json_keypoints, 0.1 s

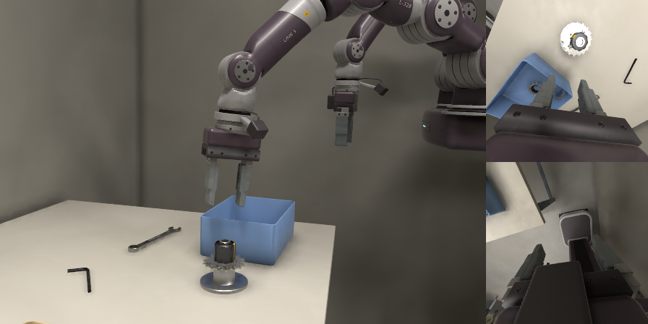R 344 68 207, 0 0 -100, 0 -100 0, 94. L 491 514 129, 7 5 -100, 79 60 9, 45. Camera 206 1208 308, 34 -93 -15, -94 -35 3
{"right": {"points": [344.0, 67.9, 326.8, 343.8, 124.6, 206.6, 343.8, 10.6, 206.9]}, "left": {"points": [483.0, 508.1, 248.2, 517.4, 534.0, 131.5, 465.4, 494.6, 125.8]}}

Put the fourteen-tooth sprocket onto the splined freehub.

{"right": {"points": [343.8, 67.7, 326.7, 343.7, 124.5, 206.7, 343.7, 10.5, 206.8]}, "left": {"points": [498.9, 485.7, 247.1, 523.9, 518.8, 129.4, 487.0, 461.3, 125.3]}}
